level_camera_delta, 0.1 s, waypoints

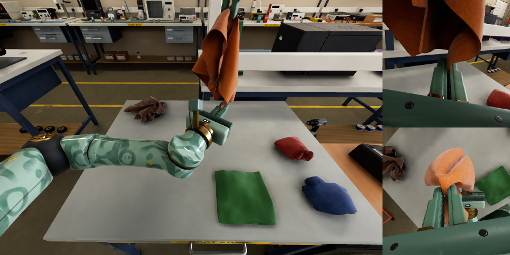R 77 27 375, -1 96 26, 89 13 -44, 8. L 98 254 361, 56 -3 83, 83 4 -56, 2. Base. Head 0 43. Camera 1268, 0 68 73, 100 0 0

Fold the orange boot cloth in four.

R506517499504493500498 L454506499493503513498 B500500500
